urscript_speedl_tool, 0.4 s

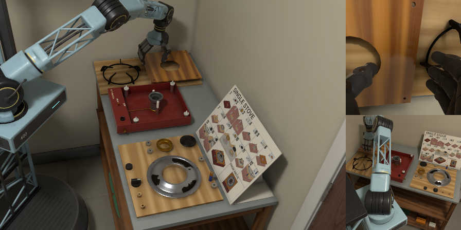R -16 1149 1778, -14 99 -4, -95 -14 -28, 96, tips 0 -61 176, 30 58 178, 0 58 178, -30 58 178. Base. Camera 1247, 5 65 75, 100 -8 0

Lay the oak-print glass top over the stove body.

speedl(in_tool([-0.006, -0.017, 0.078, 0.02, 0.01, 0.04]), a=5)
rq_move(95)
set_thumb([0.000, 0.000, 0.000])
set_index([0.000, 0.000, 0.000])
set_middle([0.000, 0.000, 0.000])
set_ring([0.000, 0.000, 0.000])
set_base([0.000, 0.000, 0.000])
